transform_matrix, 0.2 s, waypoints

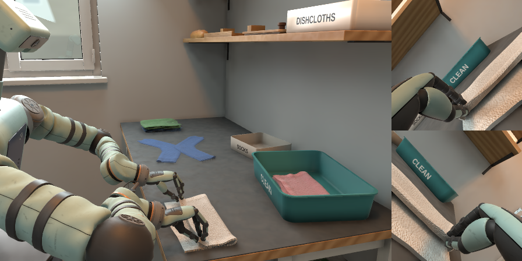R 535 -118 829, 53 0 -85, 85 -1 53, 0, tips 13 31 105, 18 42 106, 3 44 106. L 535 111 830, 53 0 -85, -85 1 -53, 0, tips 13 -32 105, 18 -44 106, 3 -42 106. Base. Camera 334 -846 1272, 25 94 -24, 97 -26 0
right matrix: 0.006 0.849 0.528 0.535 1.000 -0.008 0.002 -0.118 0.006 0.528 -0.849 0.829; gripper: 0.000; thumb: 0.013 0.031 0.105; index: 0.018 0.042 0.106; middle: 0.003 0.044 0.106
left matrix: -0.007 -0.848 0.529 0.535 -1.000 0.008 -0.001 0.111 -0.004 -0.529 -0.848 0.830; gripper: 0.000; thumb: 0.013 -0.032 0.105; index: 0.018 -0.044 0.106; middle: 0.003 -0.042 0.106
base: 0.000 0.000 0.000

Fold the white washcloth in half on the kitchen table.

right matrix: 0.006 0.849 0.529 0.533 1.000 -0.006 -0.001 -0.118 0.002 0.529 -0.849 0.826; thumb: 0.017 0.066 0.086; index: 0.015 0.020 0.094; middle: 0.004 0.032 0.099
left matrix: -0.007 -0.847 0.532 0.532 -1.000 0.007 -0.003 0.111 -0.001 -0.532 -0.847 0.826; thumb: 0.017 -0.066 0.087; index: 0.015 -0.021 0.094; middle: 0.004 -0.031 0.098
